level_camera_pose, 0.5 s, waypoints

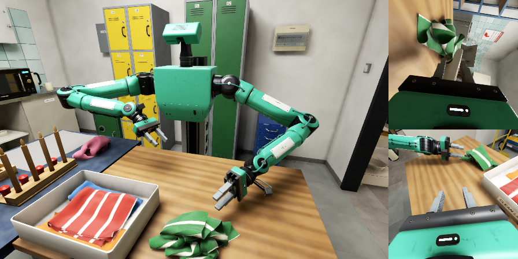R -150 347 717, 69 49 -53, -62 1 -79, 46. L 75 438 460, -75 24 -62, -19 -97 -14, 36. Base. Camera 516, 0 38 93, 100 0 0
R463587429569549447438501421046 L519610365425524438481403486036 B500500500

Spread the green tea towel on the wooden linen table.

L507607355
